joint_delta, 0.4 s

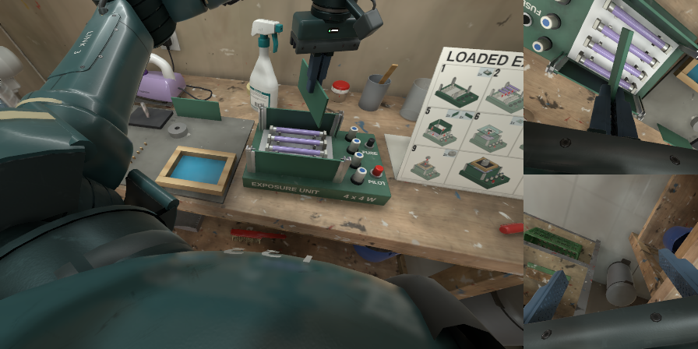R joints 109 92 -89 131 -77 106 -110, 290 -367 162, 1 -1 -100, 49 87 0, 110. L joints 106 40 -87 90 -81 104 -82, 493 203 217, 4 5 -100, -72 69 0, 3. Torso joints 386. Base. Head 36 50. Camera 92 45 429, 52 38 -77, 59 -81 0

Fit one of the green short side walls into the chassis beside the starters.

R500500500500500499500500 L498386502450496481401497 B500500500 E499500
